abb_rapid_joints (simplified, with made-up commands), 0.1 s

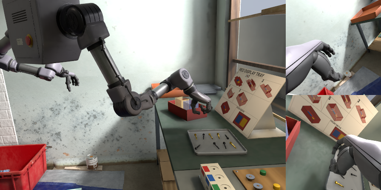R joints 10 16 91 -14 -79 55, 500 -453 78, 0 0 -100, 57 -82 0, 5, tips 15 32 108, 22 61 109, 5 44 74, -11 40 66, -27 38 59. L joints -49 64 134 -17 -57 90, 350 410 170, 22 8 -97, -91 -34 -24, 70, tips 15 -4 124, 24 -89 125, 5 -89 125, -15 -90 122, -37 -90 109. Torso joints 452. Base. Camera -450 -877 450, 74 62 -25, 63 -77 -5
T_ROB_R: MoveAbsJ [9.6,15.6,91.3,-14.5,-79.4,55.2], v10, fine, tool0;
T_ROB_R: g_MoveTo 5.2;
T_ROB_R: Set_thumb [15.2,31.9,107.9];
T_ROB_R: Set_index [22.1,60.6,109.4];
T_ROB_R: Set_middle [5.0,43.6,74.4];
T_ROB_R: Set_ring [-11.3,40.2,65.8];
T_ROB_R: Set_little [-27.0,37.6,59.2];
T_ROB_L: MoveAbsJ [-49.1,64.5,134.4,-16.6,-56.8,89.8], v10, fine, tool0;
T_ROB_L: g_MoveTo 70.1;
T_ROB_L: Set_thumb [15.0,-4.0,124.2];
T_ROB_L: Set_index [24.3,-89.0,125.5];
T_ROB_L: Set_middle [5.0,-89.2,125.2];
T_ROB_L: Set_ring [-14.6,-89.9,121.8];
T_ROB_L: Set_little [-37.0,-89.7,108.8];
Set_torso [451.7];
Set_base [0.0,0.0,0.0];

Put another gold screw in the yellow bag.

T_ROB_R: MoveAbsJ [3.3,22.1,92.3,-9.4,-75.9,60.4], v400, fine, tool0;
T_ROB_R: g_MoveTo 4.9;
T_ROB_R: Set_thumb [15.2,31.7,107.9];
T_ROB_R: Set_index [22.4,59.8,109.4];
T_ROB_R: Set_middle [5.0,43.5,73.7];
T_ROB_R: Set_ring [-11.5,40.0,65.4];
T_ROB_R: Set_little [-27.1,37.7,59.1];
T_ROB_L: MoveAbsJ [-48.3,62.8,134.6,-16.2,-56.9,87.7], v80, fine, tool0;
T_ROB_L: Set_thumb [15.2,-4.6,124.2];
T_ROB_L: Set_index [24.7,-88.8,125.4];
T_ROB_L: Set_middle [5.0,-89.2,124.8];
T_ROB_L: Set_ring [-14.7,-90.0,121.8];
T_ROB_L: Set_little [-37.2,-89.7,109.0];
Set_base [-0.1,-0.1,0.0];
